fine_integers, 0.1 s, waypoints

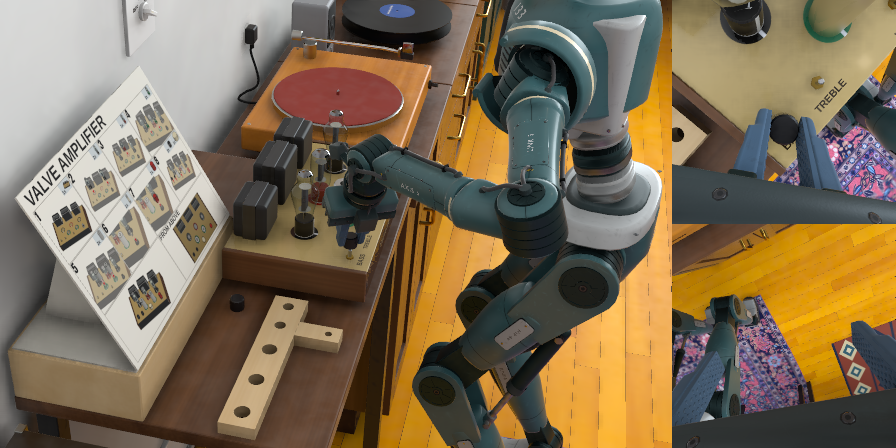R 244 -409 1073, 0 0 -100, 0 -100 0, 110. L 286 345 874, 25 -28 -93, -76 -66 0, 23. Base. Camera -240 1680 1848, 32 -77 -55, -91 -41 4
24353,-40905,107267,-31416,-7,4,11000,28581,34498,87355,26707,-12188,5196,2255,0,0,0

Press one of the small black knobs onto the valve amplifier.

24337,-40933,107197,-31418,-12,4,11000,28561,34526,87401,26710,-12170,5190,0,-51,30,10
